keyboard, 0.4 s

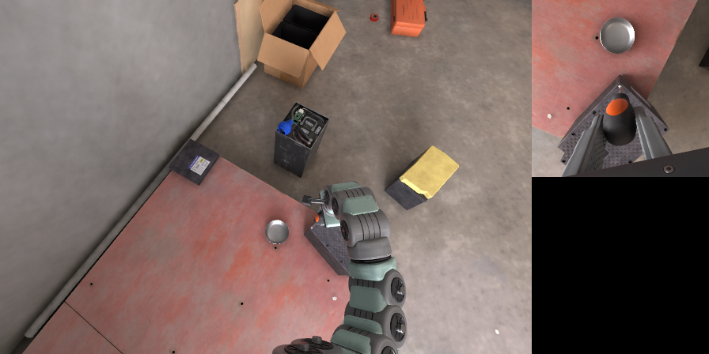R 198 896 202, 0 100 1, -11 -1 99, 34. Base. Head -26 69. Camera 1298, 0 93 36, 100 0 0

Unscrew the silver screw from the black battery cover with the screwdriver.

> a1 e46 x10
